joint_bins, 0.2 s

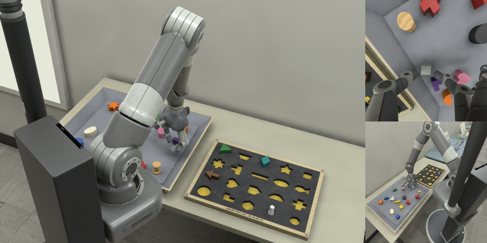R joints -9 44 24 116 -43 30 -35, 477 243 871, 1 4 -100, 8 100 4, 38, tips 0 -32 176, 30 124 157, 0 29 178, -30 122 159. Torso joints 839. Base. Camera -369 -734 2042, 52 57 -64, 75 -66 2

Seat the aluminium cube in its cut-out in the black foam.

125 133 124 127 126 123 132 61 128 130 128 128 128 128 128 126 128 128 128 128 128 128 128 128
